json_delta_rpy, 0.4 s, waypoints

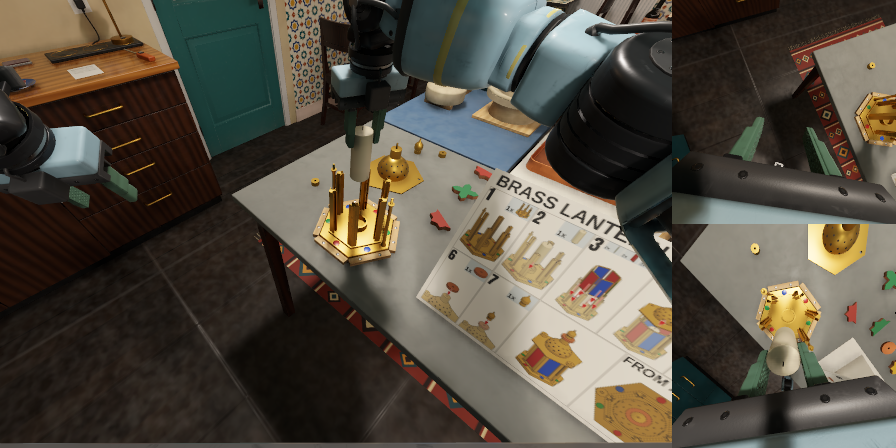R 640 -49 286, 8 3 -100, 31 -95 0, 39. L 479 334 286, 42 8 -91, 19 -98 0, 55. Base. Head 0 47. Camera 173 0 555, 68 0 -73, 0 -100 0

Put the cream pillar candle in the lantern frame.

{"right": {"position": {"x": 12.6, "y": 7.5, "z": -4.1}, "rotation": {"roll": 0.0, "pitch": -1.0, "yaw": 1.0}, "grip": 0.26}, "left": {"position": {"x": -0.3, "y": -0.1, "z": 0.1}, "rotation": {"roll": -0.1, "pitch": 0.0, "yaw": 0.0}}, "base": {"forward": 0.0, "left": -0.2, "turn_left": 0.0}}
